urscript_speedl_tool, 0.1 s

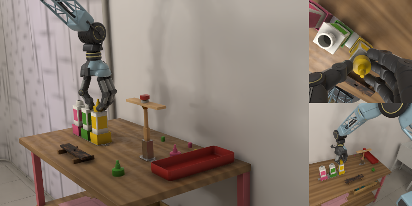R -242 358 1722, 0 100 -1, 93 -1 -37, 34, tips 0 -27 175, 30 21 177, 0 30 179, -30 20 177. Camera 516, -1 21 98, 100 5 0

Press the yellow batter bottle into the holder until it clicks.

speedl(in_tool([0.003, 0.002, -0.005, 0.00, 0.07, 0.30]), a=5)
rq_move(223)
set_thumb([0.000, 0.000, 0.000])
set_index([0.000, 0.000, 0.000])
set_middle([0.000, 0.000, 0.000])
set_ring([0.000, 0.000, 0.000])
